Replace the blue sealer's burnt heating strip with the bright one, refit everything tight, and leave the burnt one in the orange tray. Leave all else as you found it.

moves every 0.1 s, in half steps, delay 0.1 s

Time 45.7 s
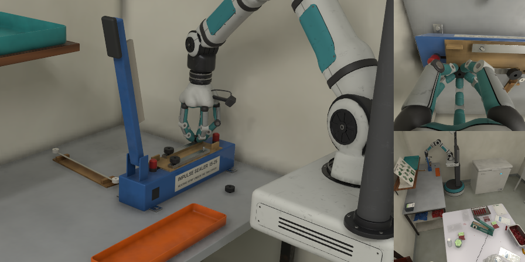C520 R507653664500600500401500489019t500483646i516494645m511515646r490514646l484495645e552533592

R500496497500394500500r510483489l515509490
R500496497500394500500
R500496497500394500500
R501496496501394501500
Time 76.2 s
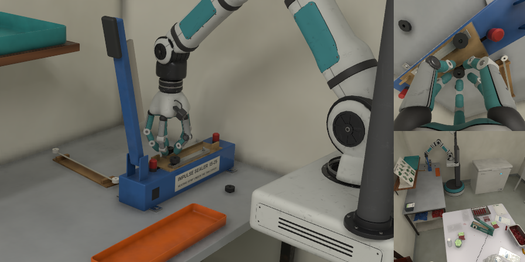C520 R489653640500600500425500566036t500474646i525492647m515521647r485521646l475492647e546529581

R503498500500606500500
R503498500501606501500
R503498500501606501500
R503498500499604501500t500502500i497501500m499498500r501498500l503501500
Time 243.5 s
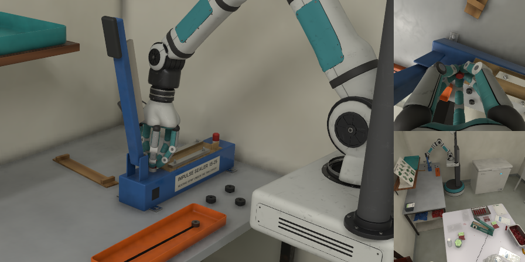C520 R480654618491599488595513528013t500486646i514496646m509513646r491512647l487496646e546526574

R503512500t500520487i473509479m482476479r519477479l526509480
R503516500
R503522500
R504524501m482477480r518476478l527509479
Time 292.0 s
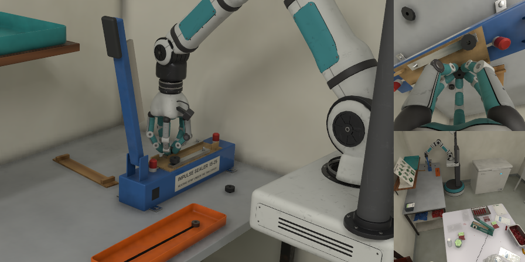C520 R489653640501600500414501551019t500482646i517495646m510514646r489514646l482495646e546530581

R503498500501604501500m490489493l515501493
R503498500501606501500
R503496500499606501500
R503498500499606501500
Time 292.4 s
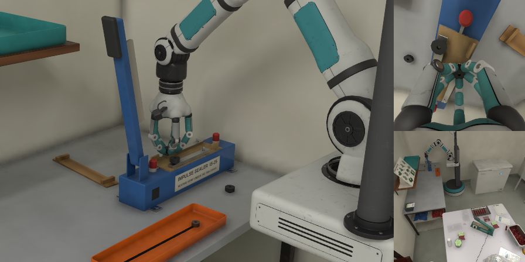C520 R489653640500600500475500597019t500482646i517495646m510514646r489514646l482494646e546529581

R503498500500606500500
R501498499500606500500
R501498499500606500500
R503498500500606500500i485504491m490489491r509490493l515502492
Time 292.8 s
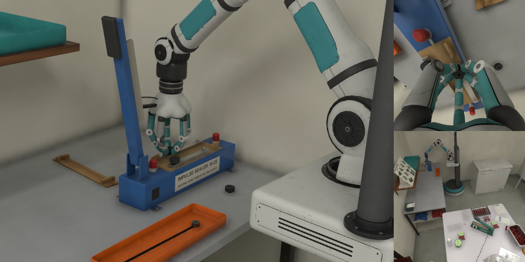C520 R489653640500600500550500586019t500482646i517495646m510514646r489514646l482494646e546530581

R501498499500606500500
R501498499500606500500
R501498499501606501500
R501496499501606501500t500508497i488503494m492491494r507492495l512502494
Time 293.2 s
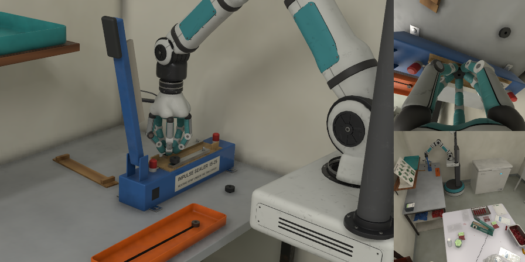C520 R489653640500600500597500526019t500482646i517495646m510514646r489514646l482494646e546530581

R501496499500604500500t500503499i495501498m497497498r503497498l505501498
R501498499500604500500t500500499i500501500m500501500r499500500l499500500
R501498499500578500500t500499500i500500499r499500500
R503498500500538500500i500500499m500500499r499500500l499499500
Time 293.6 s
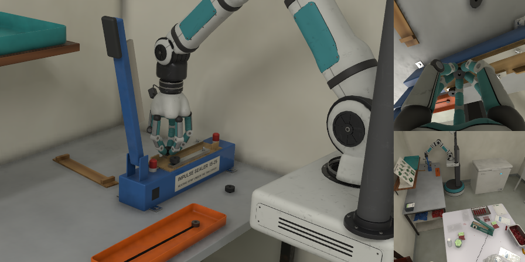C520 R489653640500600500588500453022t500481646i518494647m511515646r489515646l481494647e546529581

Rt500499499i500500499m500500499r499501499
Rt500497500i502500500m501502500r498502500l498498500
Rt500494500i506498500m503506500r497505500l495498500
R501498499500484500500
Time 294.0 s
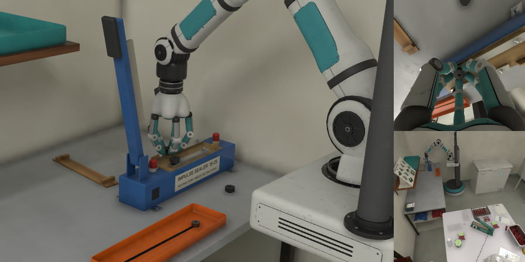C520 R489653640500600500583500445025t500479646i520494646m512516646r487516646l480493647e546530581

R501498499500444500500
R501498501500410500500
R501498501499396501500
R503498500499394501500
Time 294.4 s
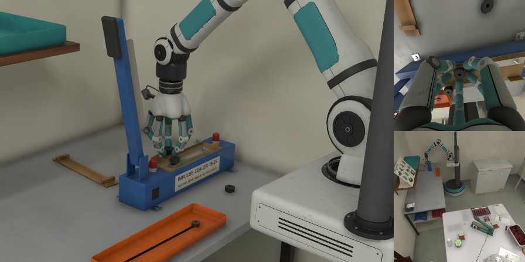C520 R489653640500600500599500488035t500474646i525492646m515521646r485520646l476492647e546530581

R503498500500394500500
R503498500501394501500
R503498500500394500500
R503498500500394500500
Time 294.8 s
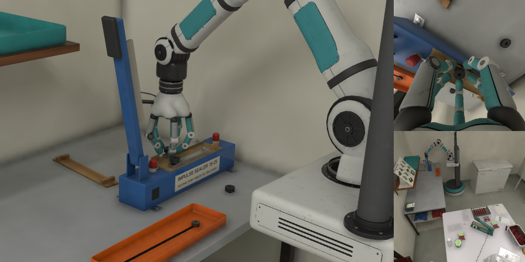C520 R489653640500600500579500562035t500474646i525492646m515521646r485520646l475492647e546529581

R501498499500394500500
R501498499500396500500
R503498500500396500500
R503498500500394500500
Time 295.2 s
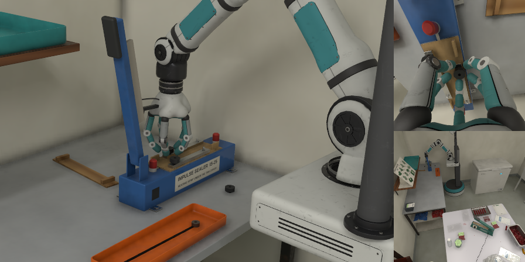C520 R489653640500600500513500599035t500474646i525492646m515521646r485520646l475492647e546529581

R503498500500394500500
R501498501500394500500
R501498501500394500500
R503498500500394500500
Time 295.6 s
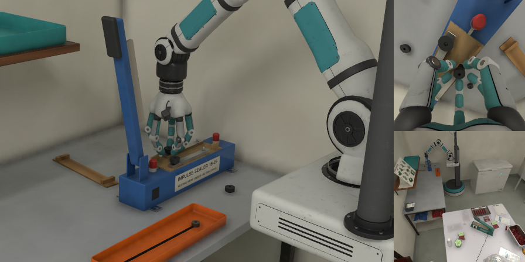C520 R489653640500600500439500579035t500474646i525492646m515521646r485520646l475492647e546529581

R503498500500396500500
R501498499500396500500
R501500499500394500500
R503500500500394500500
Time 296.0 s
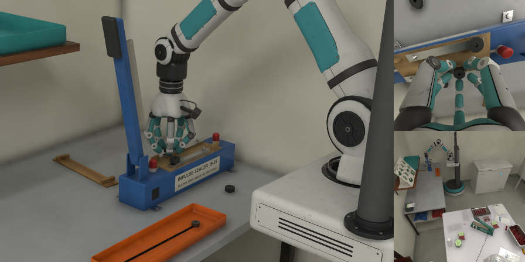C520 R489653640500600500401500514035t500474646i525492646m515521646r485520646l475492647e546529581

R503498500500394500500
R503498500500394500500
R501498499500394500500t500502500i498500500m499499500r501499500l503501499
R503498500500396500500t500506500i495501500m497496500r503496500l506502499
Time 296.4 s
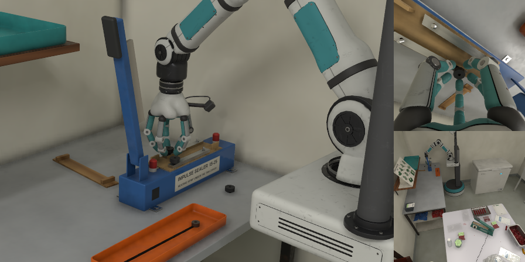C520 R489653640500600500420500440035t500474646i525492646m515521646r485520646l475492647e546529581

R503498500500396500500t500509500i492503500m495493500r505493500l509503500
R503498500500394500500t500505500i496501500m495492500r502497500l504501500
R500498500501396501500t500505500i495502500m498496500r503496500l504501500
R501498499501456501500t500501500m499498500r501499500l501501500
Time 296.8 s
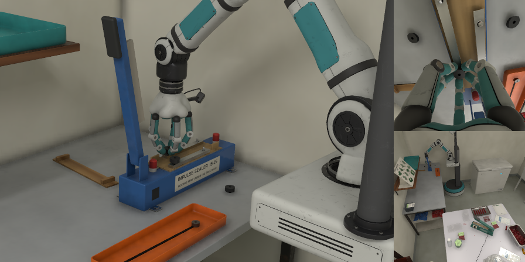C520 R489653640500600500486500401023t500481647i519494647m511515647r488516647l482494647e546530581

R503498500500540500500t500505497i494502497m497496497r505494497l507503497
R503500500500592500500t500509495i489504494m493491494r508490494l512504494
R501500499500606500500r507490493l512503493
R501498499500606500500t500509495i489505493m492491493r507489492l513503493
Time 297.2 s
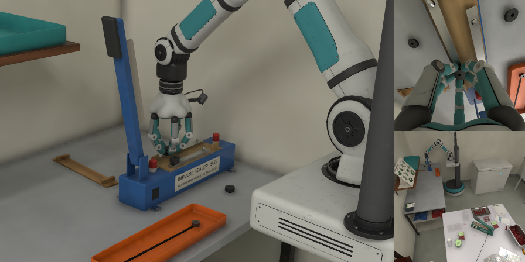C520 R489653640500600500457500410020t500482646i517494646m511514646r489515647l483495646e546529581

R503498500500606500500t500510494i488506492m491490492r508488492l514503492
R503496500500606500500i487506492
R501496499499606501500t500510495l514503492
R501496499499606501500
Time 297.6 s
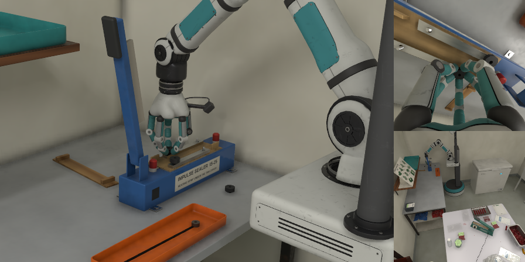C520 R489653640501600500406501467019t500483646i517494646m511514646r489514646l483495646e546530581

R501496499500604500500i488506493m491490493
R501496499500604500500
R500496500500606500500
R501496501500606500500
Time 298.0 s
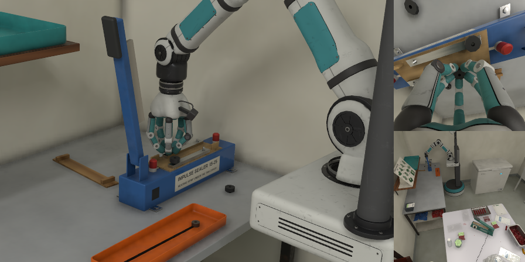C520 R489653640500600500409500542019t500483646i517494646m510514646r488514646l483495646e546530581

R501496501500606500500
R503496500501606501500
R503496500501606501500i488507493r509489492l515502492
R501496501500606500500
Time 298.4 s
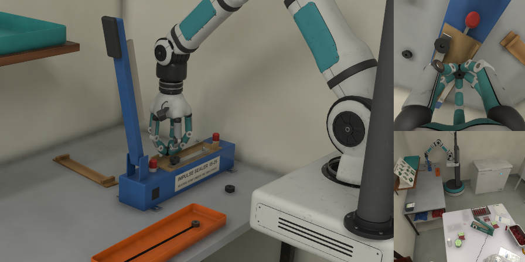C520 R489653640500600500466500594019t500483646i517494646m510515646r489514646l483495646e546530581

R501496501499606501500
R503496500500606503500
R503496500500606500500
R501496501500606500500
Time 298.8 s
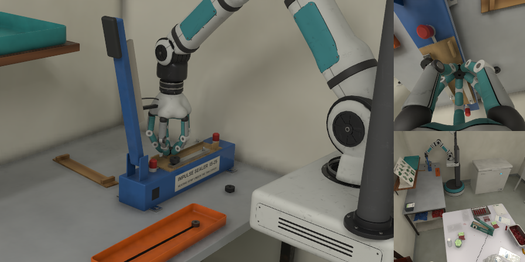C520 R489653640500600500542500591019t500483646i517494646m510515646r489514646l484494646e546530581

R503496500500606500500
R503496500500606500500
R503496500500604500500
R503496500500604500500
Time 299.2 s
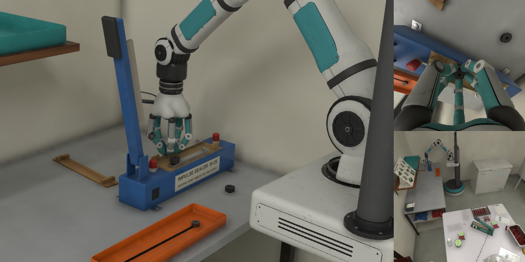C520 R489654640500600499594500535019t500483646i517494646m510515646r489514646l483494646e546530581

R503496500500606500500t500506497i493504496m495494496r506494496l508501496
R503496500500606500500t500501500i499500500m499499500r501499500l501500500
R503496500500596500500t500499500i501500500m500501500r499500500l499500500
R503496500500558500500m500501500r499500500
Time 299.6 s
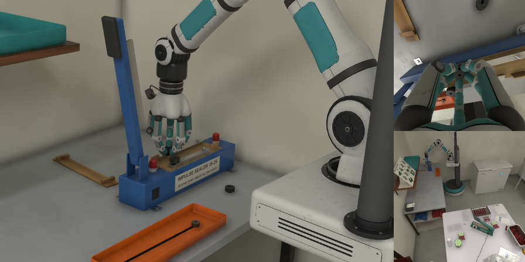C520 R489653640500600500592500460021t500482647i518494646m511515646r488516647l482494647e546530581

R503498500500520500500t500499499i501500499m500501499r499500499l500499499
Rr500501499l500499499
Rt500496499i504499499m502503499r498504499l496498499
R501498499500498500500t500494500i506499500m504505500r497505500l494497499
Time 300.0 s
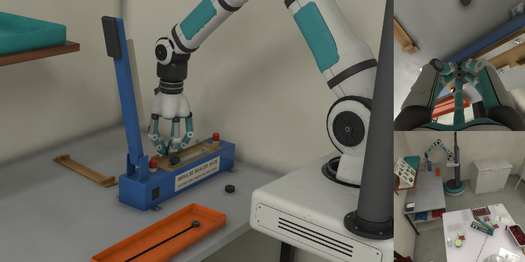C520 R489653640500600500584500445024t500480646i519493646m511516646r487516646l481494646e546530581

R501498499500466500500i505499501m504504501l494498501
R503498500500424500500r499502501l497499501
R503498500500400500500m501501501r500501501
R503498500501394501500
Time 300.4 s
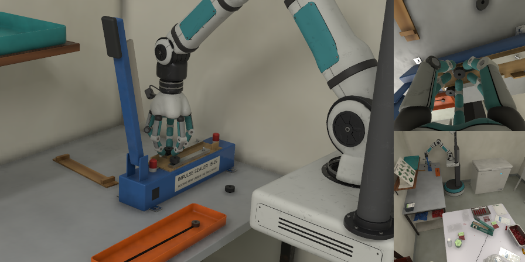C520 R489653640500600500598500478035t500475646i524492646m515520646r485521646l475492647e546530581

R501498499501394501500
R503498500500394500500
R501498501500394500500
R501500501500396500500
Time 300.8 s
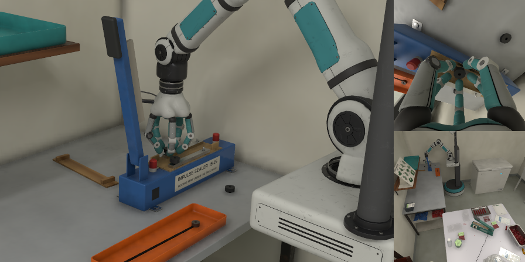C520 R489653640500600500584500554035t500474646i524492646m515521647r485521647l475492647e546529581

R503498500500396500500
R503498500500394500500
R503498500500394500500
R501498499500394500500
